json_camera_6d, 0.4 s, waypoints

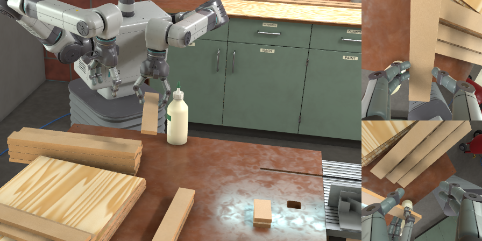R -239 -109 1838, -9 82 57, -66 -48 58, 71, tips 0 -45 145, 12 43 146, -12 43 146. L -98 -63 1903, -13 92 38, -99 -10 -9, 41, tips 0 28 145, 12 -30 146, -12 -30 146. Camera 961, 3 -90 -44
{"right": {"position": [-0.239, -0.109, 1.838], "rotation": [-0.743, 0.328, -0.584, -0.664, -0.475, 0.577], "gripper": 0.071, "thumb": [0.000, -0.045, 0.145], "index": [0.012, 0.043, 0.146], "middle": [-0.012, 0.043, 0.146]}, "left": {"position": [-0.098, -0.063, 1.903], "rotation": [0.040, 0.384, -0.923, -0.991, -0.101, -0.085], "gripper": 0.041, "thumb": [0.000, 0.028, 0.145], "index": [0.012, -0.030, 0.146], "middle": [-0.012, -0.030, 0.146]}}

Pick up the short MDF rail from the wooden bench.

{"right": {"position": [-0.239, -0.109, 1.838], "rotation": [-0.745, 0.331, -0.579, -0.662, -0.476, 0.579], "gripper": 0.071, "thumb": [0.000, -0.045, 0.145], "index": [0.012, 0.044, 0.147], "middle": [-0.012, 0.043, 0.146]}, "left": {"position": [-0.117, -0.082, 1.914], "rotation": [-0.277, 0.345, -0.897, -0.946, -0.263, 0.190], "gripper": 0.027, "thumb": [0.000, -0.006, 0.130], "index": [0.012, -0.001, 0.136], "middle": [-0.012, -0.002, 0.137]}}
